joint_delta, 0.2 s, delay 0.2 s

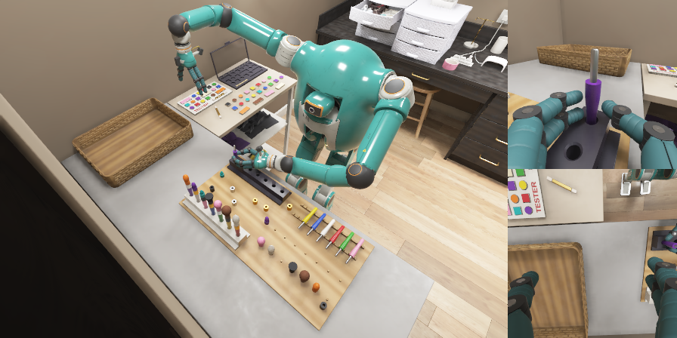R joints 106 100 -78 94 108 -101 -71, 416 -461 314, 0 0 -100, 0 100 0, 126, tips 0 -75 146, 12 74 147, -12 74 147. L joints 75 28 -95 95 -58 -27 -144, 437 -193 72, 37 -92 -14, -93 -37 -1, 21, tips 0 20 145, 12 -19 147, -12 -18 146. Torso joints 466. Base. Camera 982 425 955, -47 -45 -76, -67 74 -2

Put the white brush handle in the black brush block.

Ri500500500m500500500 L506585504586506529521497t500497499i500503500m500501500 B500500500
